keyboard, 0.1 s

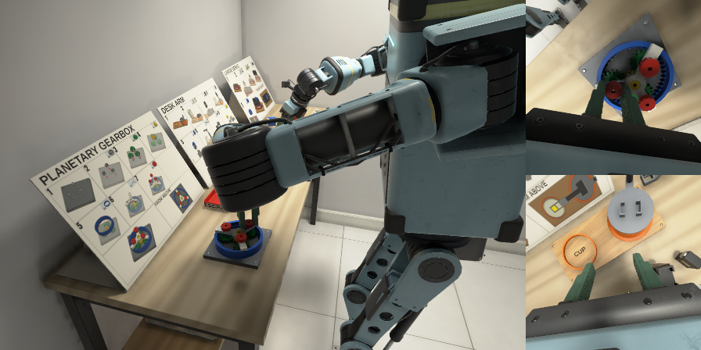R 78 453 1188, -40 87 28, 58 1 82, 60. L -35 516 671, 1 100 -1, -90 1 -43, 25. Base. Camera 576, 0 49 87, 100 0 0

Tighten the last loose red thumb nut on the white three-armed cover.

L> x13
